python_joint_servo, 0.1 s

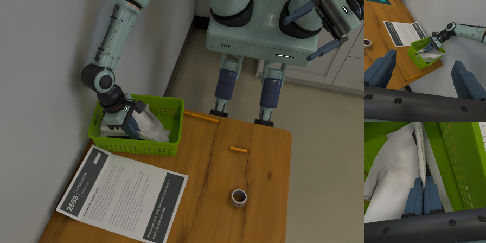R joints 17 48 -6 66 7 59 63, 456 -316 30, 0 33 -94, 100 -1 0, 6. L joints -11 -18 -10 142 81 35 77, 293 75 340, 57 -74 -35, -62 -67 41, 94. Torso joints 286. Camera 978 -50 845, -59 -14 -80, -24 97 2
right.servo_j([0.305, 0.839, -0.099, 1.145, 0.128, 1.035, 1.105])
right.gripper.move(0.006)
left.servo_j([-0.191, -0.309, -0.183, 2.479, 1.413, 0.611, 1.336])
left.gripper.move(0.094)
torso.move(0.286)

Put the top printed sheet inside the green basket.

right.servo_j([0.310, 0.835, -0.088, 1.155, 0.131, 1.012, 1.079])
right.gripper.move(0.007)
